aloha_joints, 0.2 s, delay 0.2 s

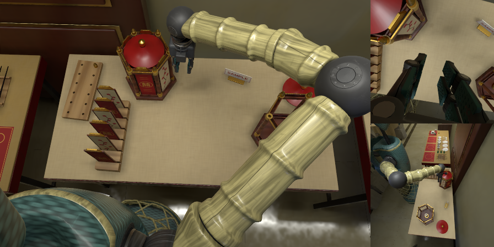R joints 121 36 52 110 108 65 58, 702 -131 333, 1 0 -100, 6 -100 0, 32. Torso joints 783. Base. Camera 156 -255 1252, 33 8 -94, 19 -98 -1
[2.106, 0.621, 0.906, 1.912, 1.889, 1.139, 1.014, 0.29, 0.783, 0.000, 0.000, 0.000]

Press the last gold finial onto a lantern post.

[2.058, 0.418, 0.977, 1.819, 1.940, 1.119, 1.120, 0.29, 0.782, 0.000, 0.000, 0.000]
